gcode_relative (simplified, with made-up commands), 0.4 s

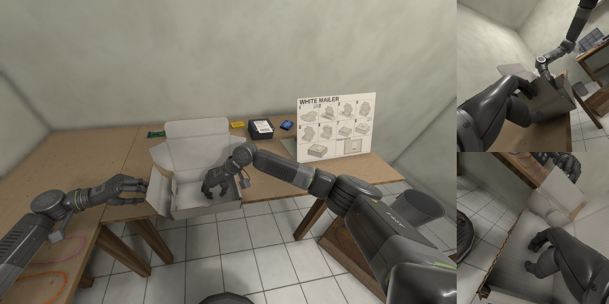R 480 -35 797, 0 -1 -100, 6 100 -1, 25, tips 15 27 124, 23 67 124, 6 68 125, -10 41 65, -21 40 58. L 461 205 878, 16 -74 -65, -14 64 -76, 34, tips 15 -23 124, 24 -71 126, 6 -71 125, -10 -40 66, -21 -39 60. Base. Head -10 38. Camera 112 -13 1350, 73 -13 -67, -17 -99 1

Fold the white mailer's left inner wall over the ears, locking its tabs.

T1 G91 G1 X0.2 Y-0.4 Z-0.2 A0.0 B0.0 C0.0 S28.3
T2 G91 G1 X1.1 Y-13.3 Z5.4 A-1.1 B0.0 C-1.7 S34.0
